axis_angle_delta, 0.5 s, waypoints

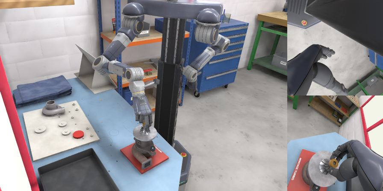R 529 20 201, -1 0 -100, 78 63 -1, 16, tips 14 32 123, 24 63 125, 6 63 124, -10 41 59, -21 40 54. L -147 185 150, -91 39 -14, -2 29 96, 96, tips 15 12 123, 21 -106 124, 4 -106 125, -13 -107 122, -28 -104 102. Base. Camera 1377 268 869, -83 -25 -50, -31 95 3

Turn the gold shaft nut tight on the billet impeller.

right position: 0.2 0.1 0.0; rotation: -0.01 0.00 -1.00 56.0; gripper: 0.2; thumb: 0.2 0.8 -0.2; index: -0.1 -0.4 -0.1; middle: 0.0 -0.3 -0.1; ring: -0.1 0.2 -0.3; little: 0.0 0.2 -0.3
left position: 0.0 0.0 0.0; rotation: -0.91 0.39 -0.12 0.1
base: 0.0 0.0 0.0
